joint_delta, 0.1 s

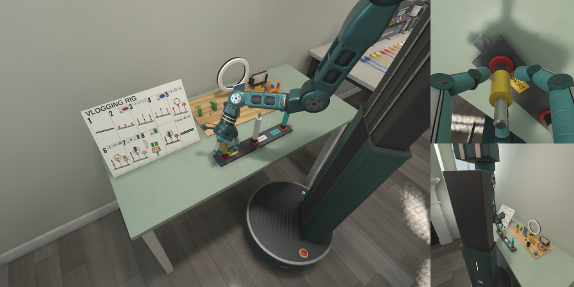R joints 4 3 78 39 -69 102, 416 40 68, -1 0 -100, -44 -90 1, 39, tips 0 -27 152, 24 14 152, -24 14 153. Torso joints 838. Base. Camera 303 674 846, 16 -64 -76, -97 -24 0

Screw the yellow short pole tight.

R510563417506332267499t500500500i499500500m500500500 B500500500
